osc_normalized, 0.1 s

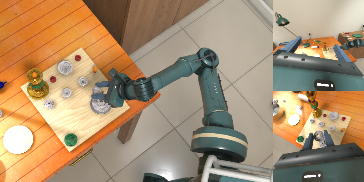R 481 -339 179, 72 -5 -69, -8 -100 -1, 36. L 435 83 494, 66 -74 -7, -73 -62 -29, 110. Base. Camera 410 213 1687, -4 -36 -93, -97 -19 12

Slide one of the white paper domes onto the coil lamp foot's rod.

[0.006, -0.018, 0.002, 0.000, 0.000, 0.000, 0.42, 0.000, 0.000, 0.000, 0.000, 0.000, 0.000, -1.00, 0.000, 0.000, 0.000]
